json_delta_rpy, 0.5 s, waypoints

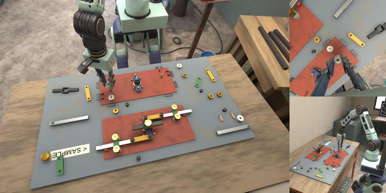R 438 -222 87, -1 -1 -100, -51 -86 1, 26. Base. Camera 856 -158 615, -50 14 -85, 22 97 2

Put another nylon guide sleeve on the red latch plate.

{"arm": {"position": {"x": 1.9, "y": 1.3, "z": -6.2}, "rotation": {"roll": 0.3, "pitch": 0.0, "yaw": 0.0}, "grip": 0.11}, "base": {"forward": 0.2, "left": -0.1, "turn_left": 0.0}}
